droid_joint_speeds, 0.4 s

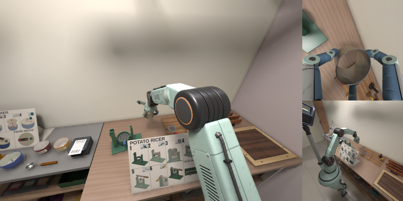R joints -9 33 82 -4 30 65, 689 106 226, 51 6 -86, 53 -81 26, 75, tips 0 -48 147, 36 21 146, -40 23 147. Torso joints 316. Base. Camera 57 195 731, 84 -14 -53, -17 -99 0

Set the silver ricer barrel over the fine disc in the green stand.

[-0.36, -0.20, 0.19, -0.22, -0.01, 0.30, 0.58, 0.000, 0.000, 0.000, 0.000, 0.000, 0.000, 0.000, 0.000, 0.000, 0.000, 0.000, 0.000, 0.000]
